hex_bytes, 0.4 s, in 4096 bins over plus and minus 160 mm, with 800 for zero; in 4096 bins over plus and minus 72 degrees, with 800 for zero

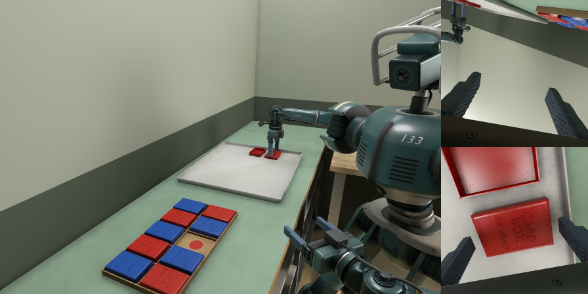R 282 511 1366, 1 100 1, 45 -1 89, 110. L 205 409 562, -38 1 93, -93 0 -38, 85. Base. Camera 549, 0 34 94, 100 0 0

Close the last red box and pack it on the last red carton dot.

80480687A80080080000B80080080080080080039D800800800
